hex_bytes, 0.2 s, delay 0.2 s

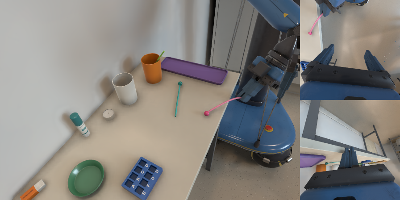R 234 481 431, -61 76 -23, 36 0 -93, 4. L 293 337 284, 0 100 0, 86 0 -51, 94. Camera 1294, -10 72 69, 99 14 0

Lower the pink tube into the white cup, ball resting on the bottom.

6027AB7848038D77F7FFF800800800800800800000
